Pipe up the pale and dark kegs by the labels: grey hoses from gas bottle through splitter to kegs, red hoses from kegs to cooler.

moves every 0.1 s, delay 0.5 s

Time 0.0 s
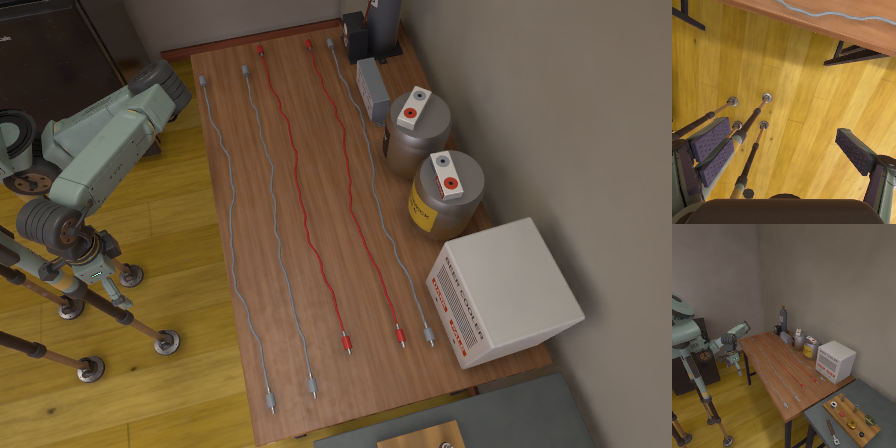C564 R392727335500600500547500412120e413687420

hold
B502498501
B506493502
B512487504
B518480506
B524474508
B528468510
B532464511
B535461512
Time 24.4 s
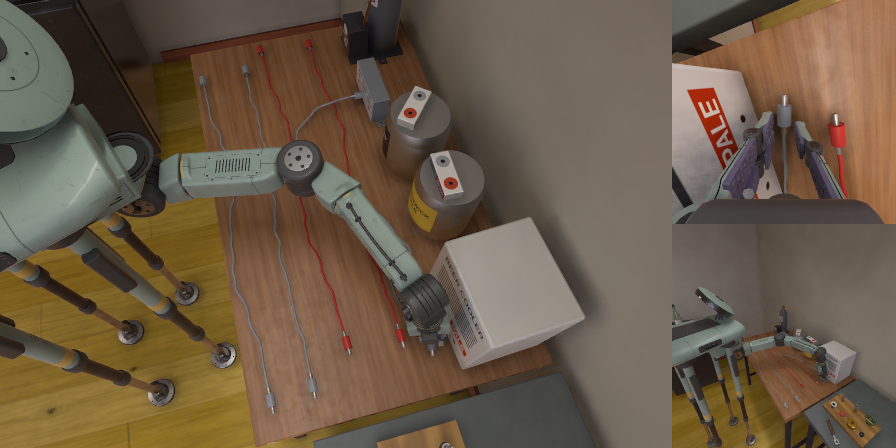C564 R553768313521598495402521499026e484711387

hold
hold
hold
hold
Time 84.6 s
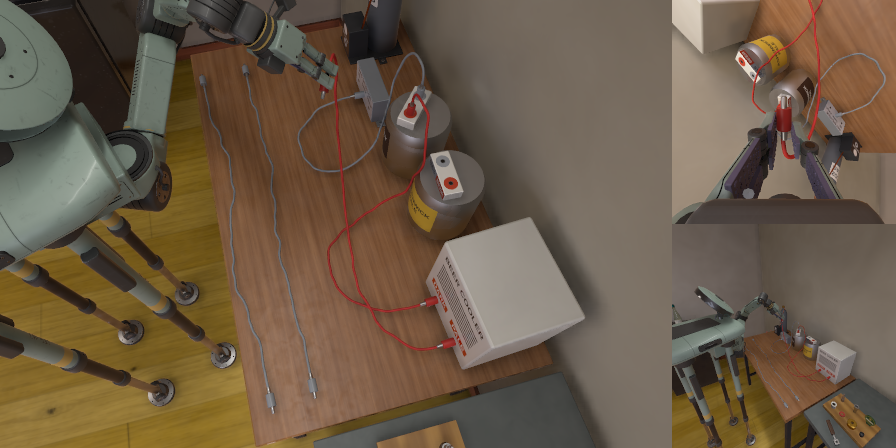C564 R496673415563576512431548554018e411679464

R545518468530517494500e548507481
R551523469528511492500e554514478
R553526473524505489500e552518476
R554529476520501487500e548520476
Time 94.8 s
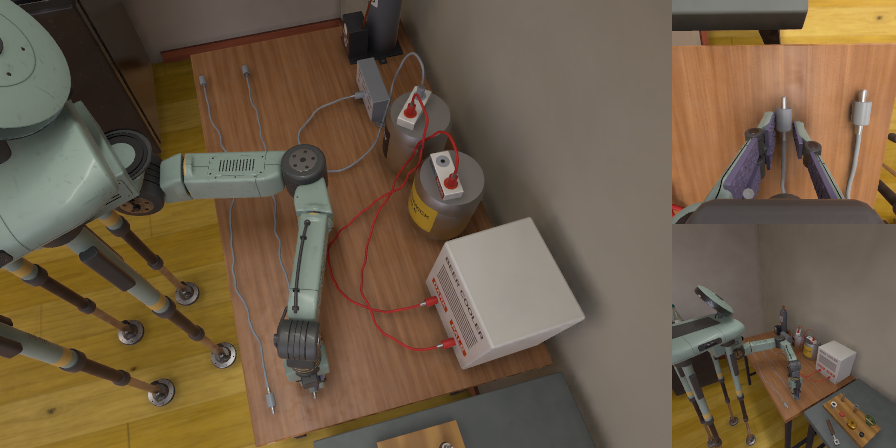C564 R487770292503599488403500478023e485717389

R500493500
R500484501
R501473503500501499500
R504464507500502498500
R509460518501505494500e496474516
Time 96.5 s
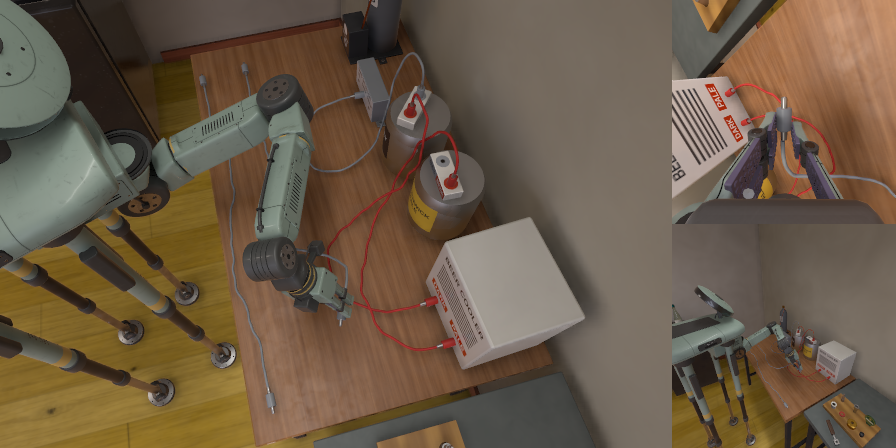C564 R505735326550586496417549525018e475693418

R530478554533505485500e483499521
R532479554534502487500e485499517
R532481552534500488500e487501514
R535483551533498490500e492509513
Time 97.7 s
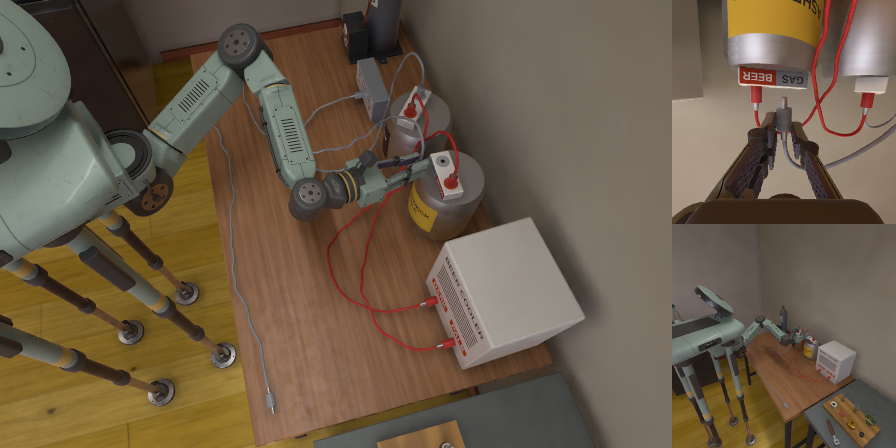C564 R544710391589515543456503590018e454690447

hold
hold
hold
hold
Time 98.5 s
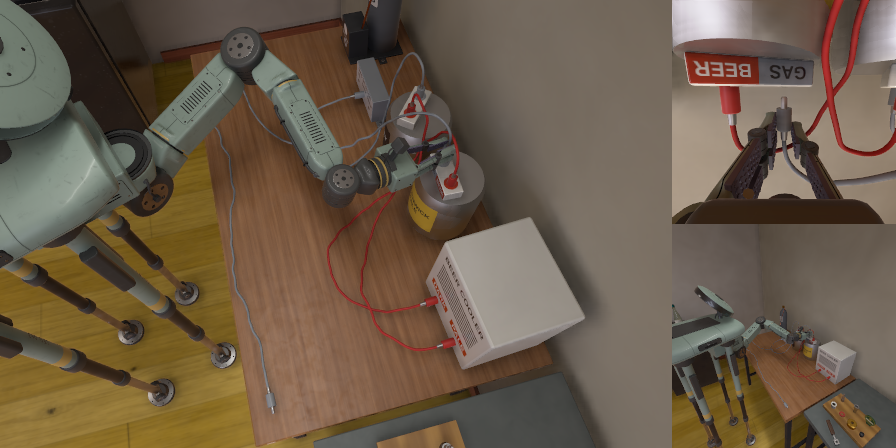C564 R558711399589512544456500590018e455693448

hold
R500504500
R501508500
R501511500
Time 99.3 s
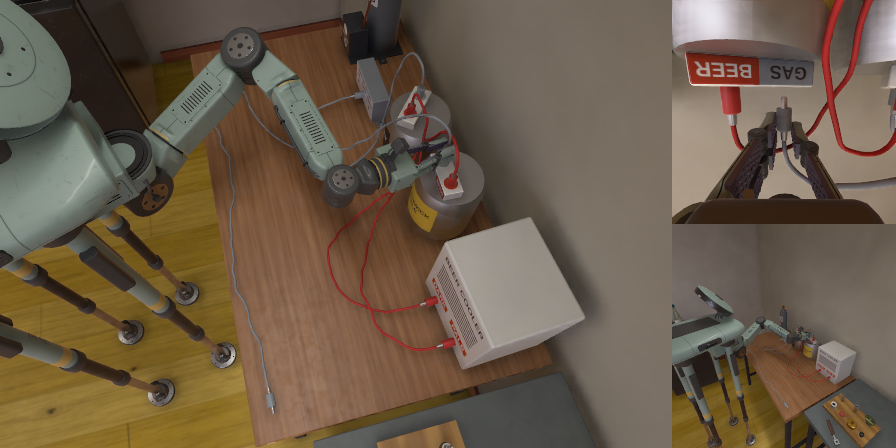C564 R558711399589512544456500590018e455693448

R501516502499500504500
R501520502499500505500
R502523502499499506500
hold
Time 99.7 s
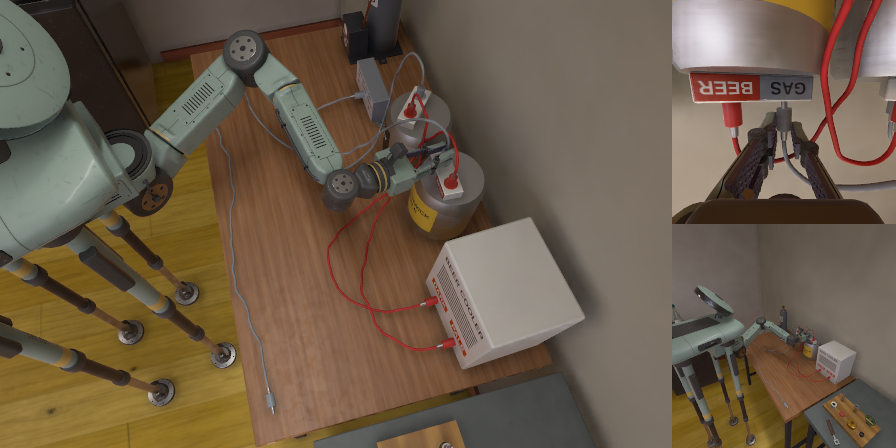C564 R558715399589512544456500590018e456695448

hold
R501513502499500504500
R501508502499500502500
R501503501500500501500
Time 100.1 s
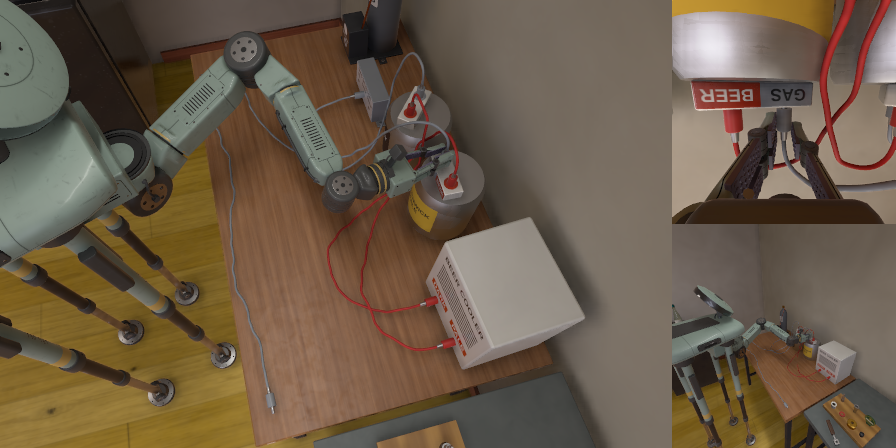C564 R558716399589512543456500590018e456696448

R501500501500500501500
R501499501
R501499501500500500500
hold
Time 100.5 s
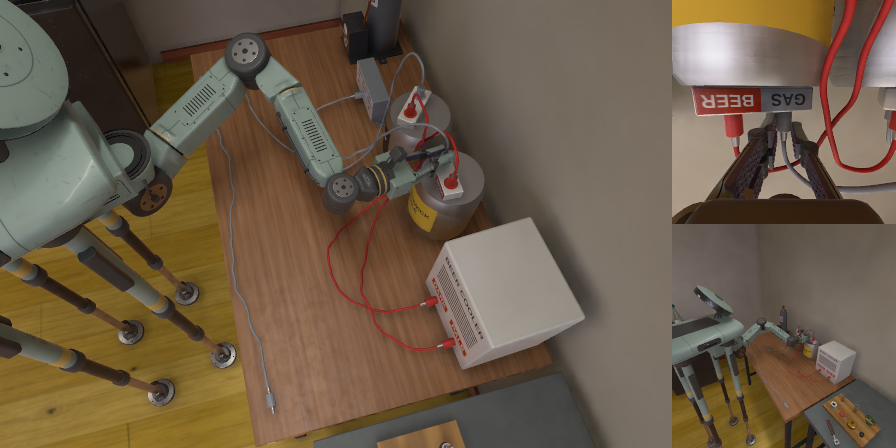C564 R558717399589512544456500590018e456697448

hold
R501499501500500500518
hold
hold
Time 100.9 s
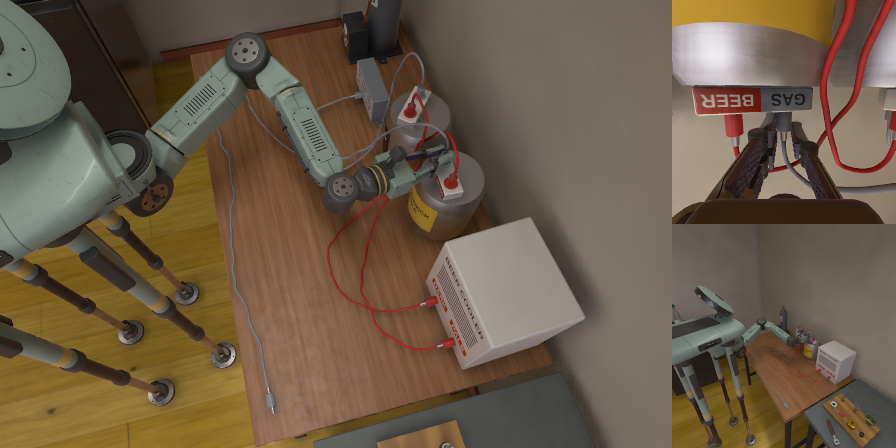C564 R558717399589512544456500590018e456697448

hold
hold
hold
hold
hold
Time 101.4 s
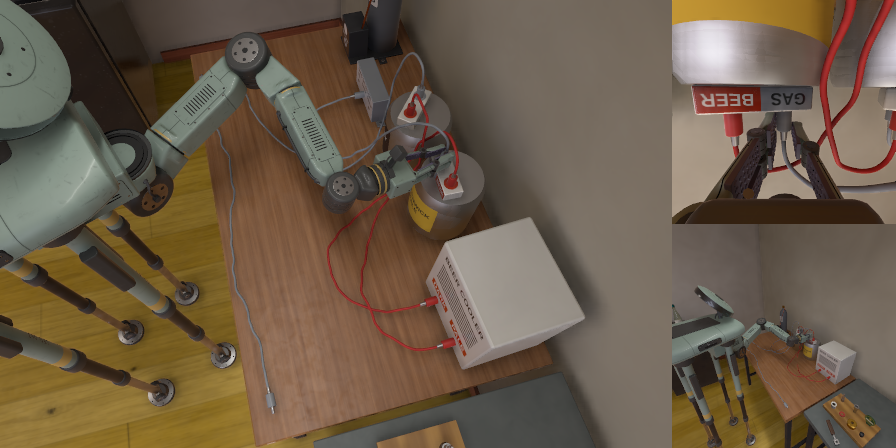C564 R558717399589512544456501590020e456696448

R499500499
R492499496
R484498491
R473497487500500501500
R466496483498500504500
R458495479494499511500
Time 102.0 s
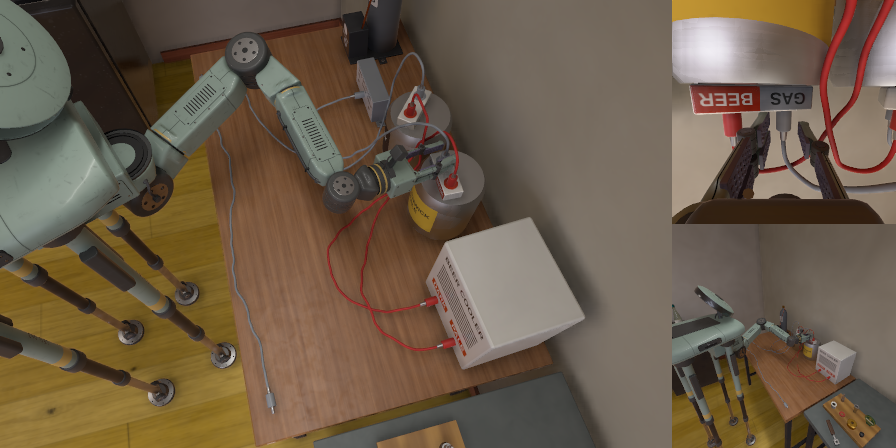C564 R558717399589512544456500590036e456696448

R454495477491499518500
R455496479489499520500
R460498485488497518500
R465501500488494512500e495496503
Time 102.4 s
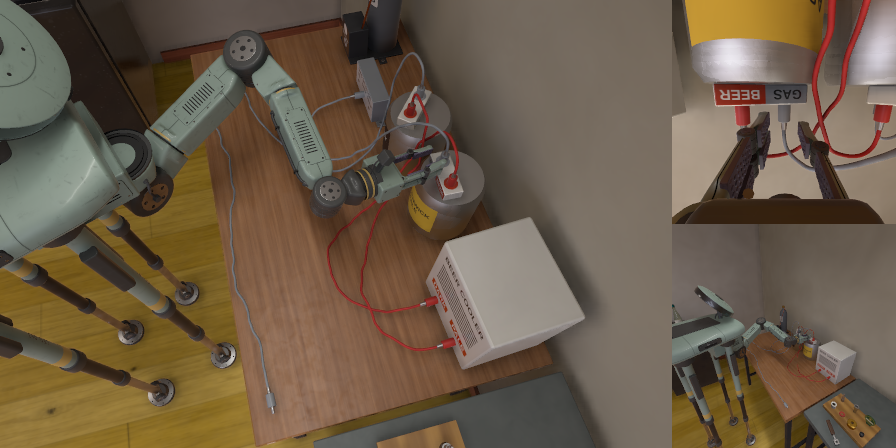C564 R552716396589513543456500590036e455695448

R469503516487490506500e482489511
R471505532483483501500e472488518
R472507541479477498500e468491520
R475509544478472495500e468491519
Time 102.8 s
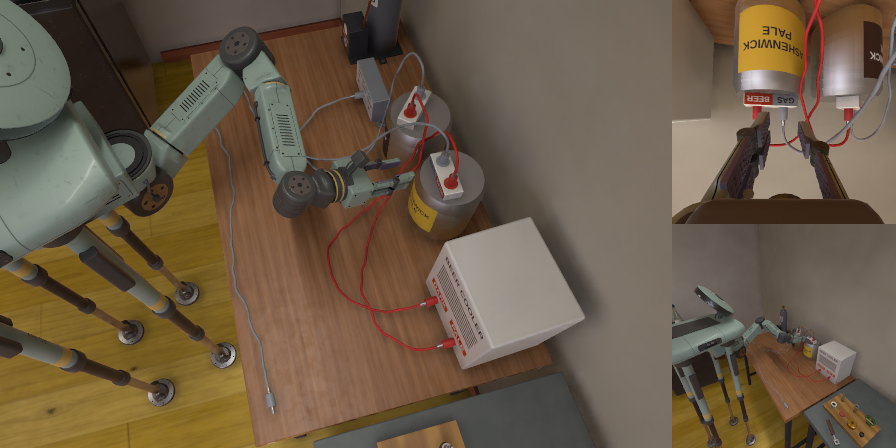C564 R531714386582539541455502589036e455693448

R476509543477470494500e467489516
R477509542477469493500e468493515
R478508542478468492500e468496515
R478508542480468492500e468498514
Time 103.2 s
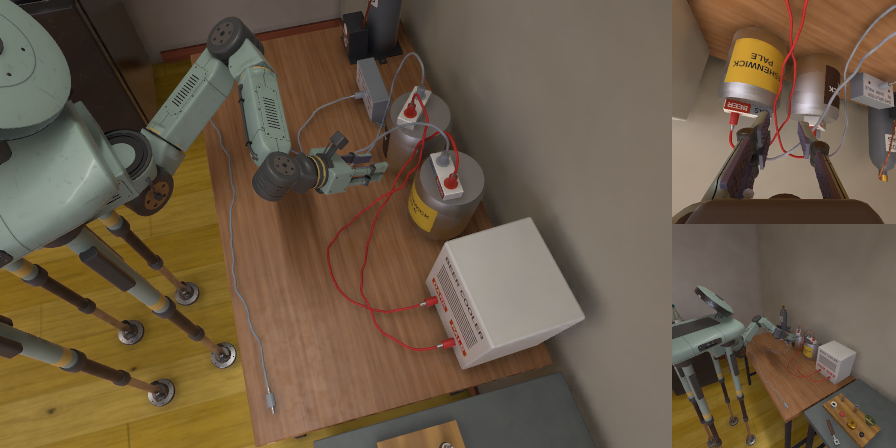C564 R518716394572554544440517578036e448690452

R477508541481468491500e469502513
R477509540482467490500e466498511
R477509539482467490500e467501511
R476508539483467490500e467503510
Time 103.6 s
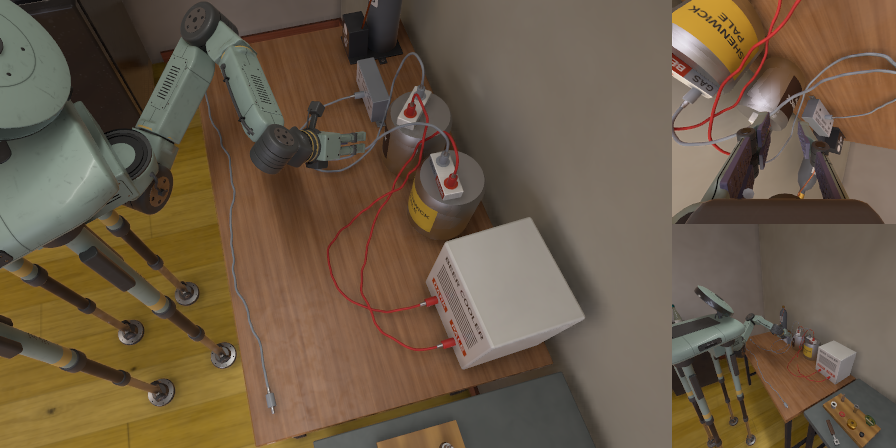C564 R510719410559563551419541542036e434687460

R476509539484467490500e464499507
R475509539485465490500e466502506
R475508538486465489500e469509507
R476509536487466489500e466502503
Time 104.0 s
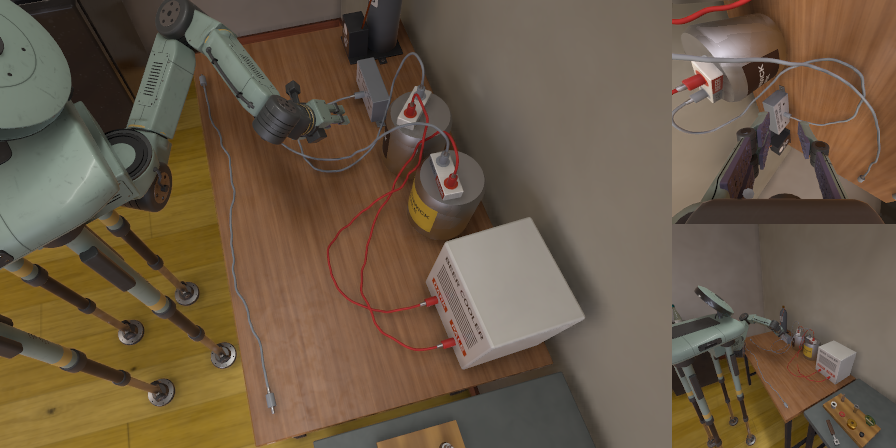C564 R499723430540573556421558481036e420687466

R474509537487465489500e463498500
R473508536488464489500e468503500
R474509535489465490500e470511503
R473510536489464490500e472514502
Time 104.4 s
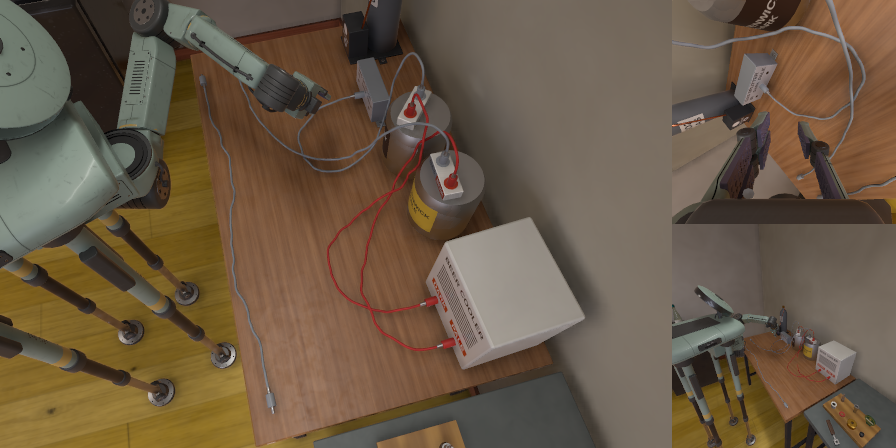C564 R490726445526580554446559439036e405688469

R473510535490464490500e471503497
R472510534491463490500e469495493
R472509533492463490500e472499494
R471510533492463491500e474509497
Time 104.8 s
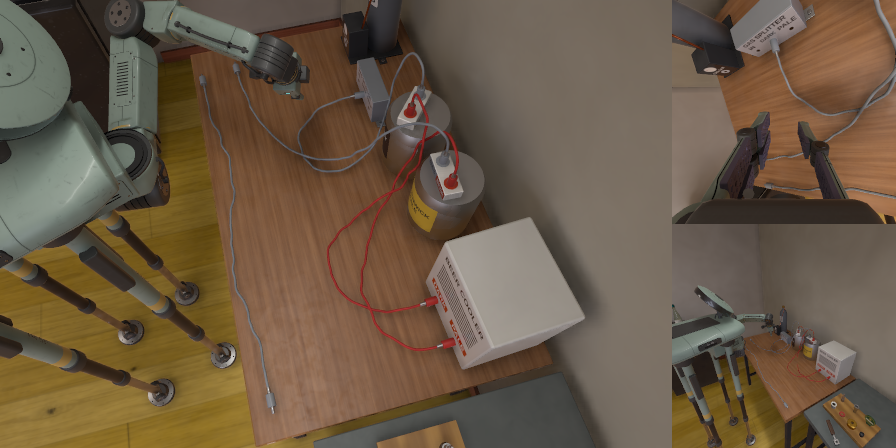C564 R478730462512587547501547412036e391690471

R471511533492464491500e477511497
R472512532492464492500e478512497
R471512531493463492500e480512497
R471513530493463492500e480512496
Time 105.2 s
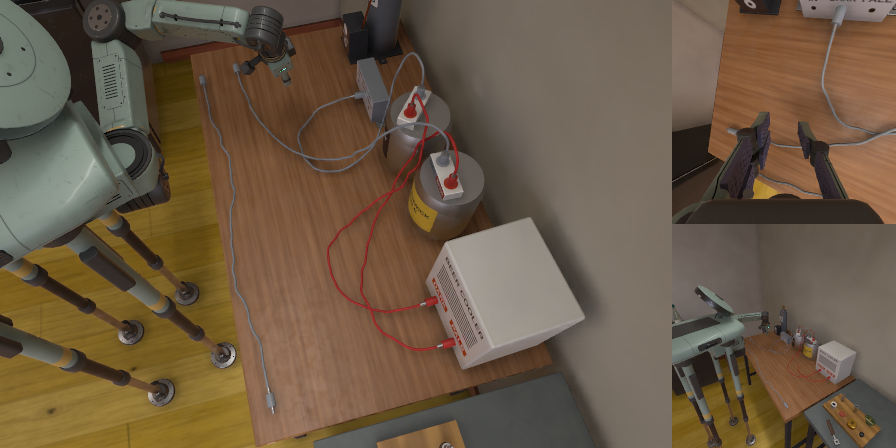C564 R466735476503593537552531421036e378692470

R469514531494464493500
R466518533494466494500
R465523533495470495500
R471528527497480497500e484516496
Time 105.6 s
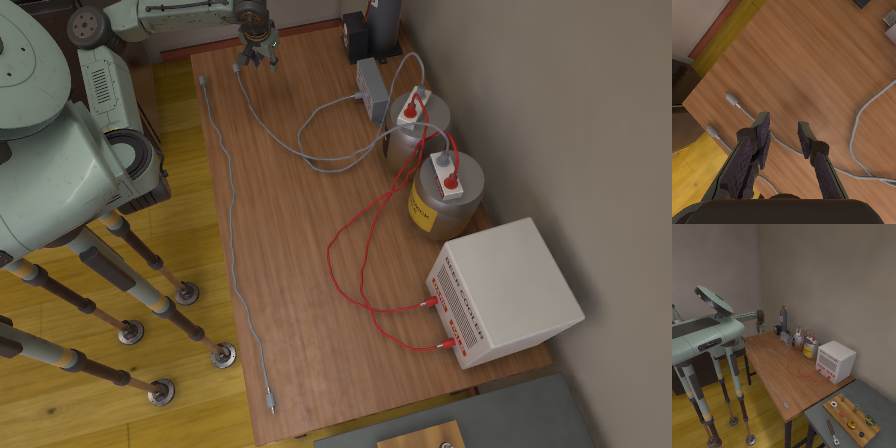C564 R454739490498597526589513457036e368696469

R479530519499489498500e486514496
R489526510500496499500
R497519503
R500510500
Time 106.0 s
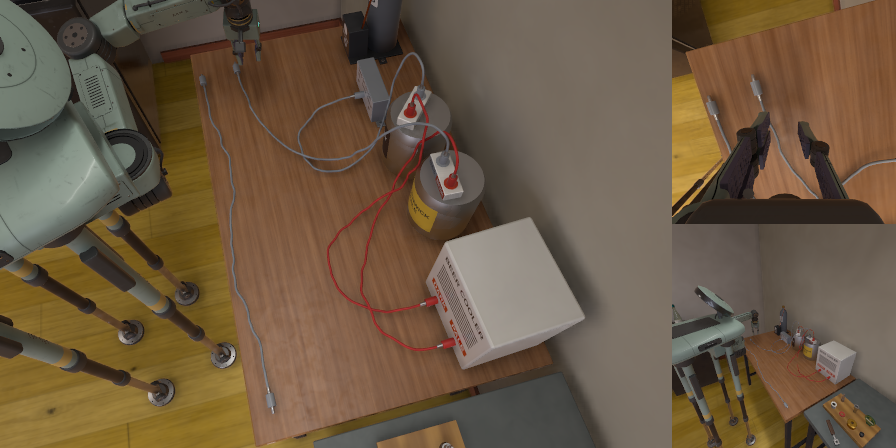C564 R441746504497599514600502506036e359702467

hold
hold
hold
hold
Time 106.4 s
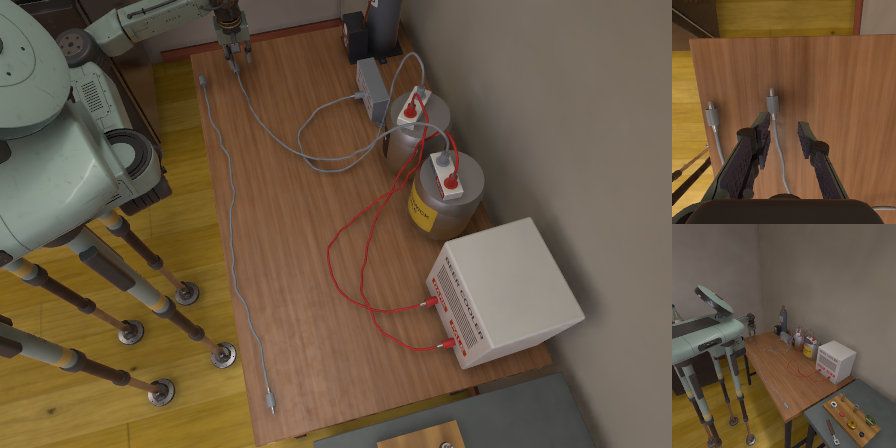C564 R433758511498599512598500522036e353709466

R498502501500499500492
R494504502500497500500
R490508503500495500500
R489511504500495500500
R491515503
R495516502500498500500
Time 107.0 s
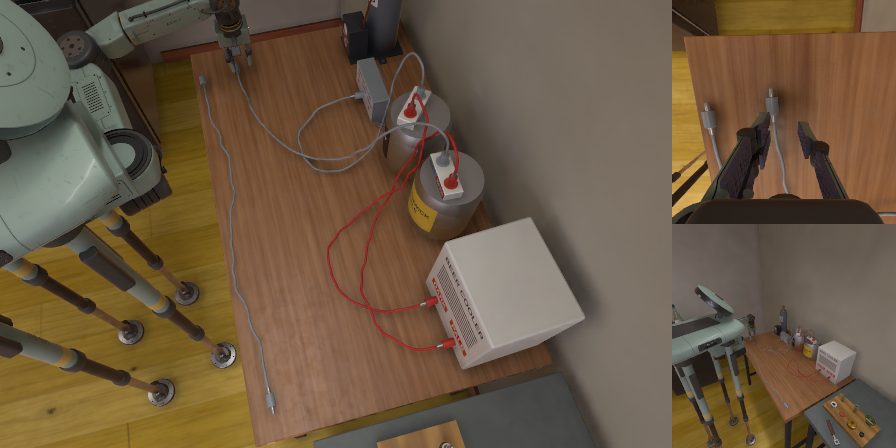C564 R433759511498599512598500521036e353710466

R498516501
R500514500
R500510500
R500506500
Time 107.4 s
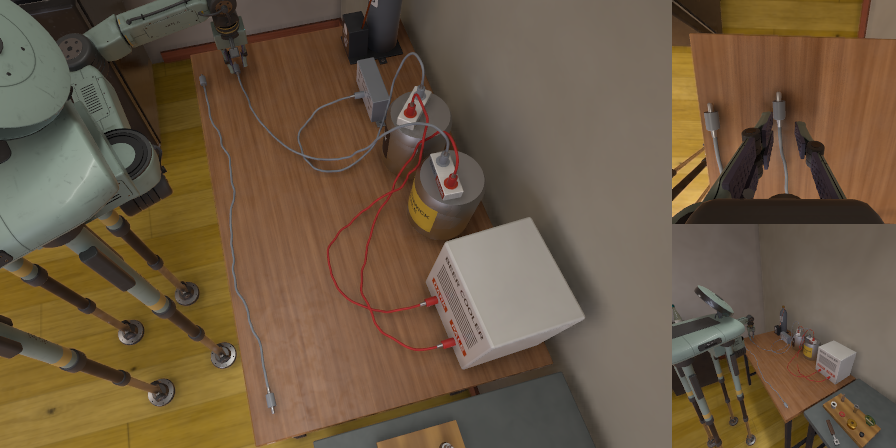C564 R430762512497599512596500527028e351712465

R500503500
hold
hold
R500500500500500500482
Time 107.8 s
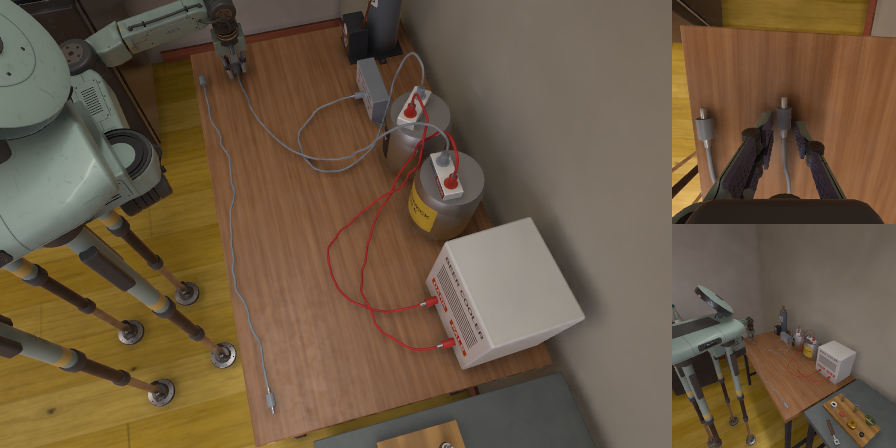C564 R428769513497599512596500528028e350716464

hold
hold
hold
hold
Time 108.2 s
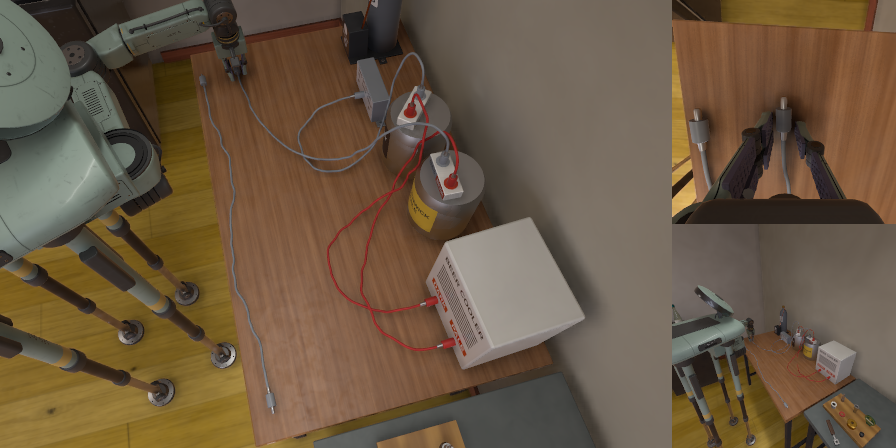C564 R428771512497599512596500528028e350717464

hold
hold
hold
R500492500
